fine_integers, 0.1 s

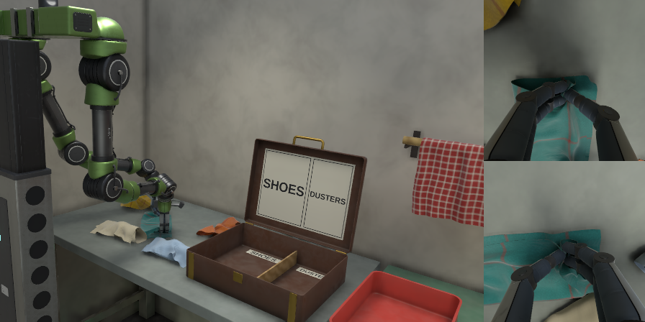R 445 -125 800, 0 0 -100, -69 -72 0, 0, tips 0 -7 145, 12 6 146, -12 6 146. L 576 37 798, 1 -1 -100, 62 -79 1, 0, tips 0 8 144, 12 -4 146, -12 -5 145. Base. Camera -783 -1377 1532, 80 56 -23, 58 -81 5
44482,-12540,80044,-29116,11704,-31,0,0,-704,14459,1152,571,14620,-1151,621,14572,57642,3701,79776,29623,10220,87,0,0,848,14427,1151,-411,14613,-1152,-465,14520,0,0,0

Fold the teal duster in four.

44175,-12869,79918,-29120,11705,-8,3371,0,-2819,14502,1151,2696,14663,-1152,2705,14623,57779,3460,79434,29645,10207,35,3192,0,2711,14569,1152,-2626,14652,-1151,-2635,14664,-4,-1,-1
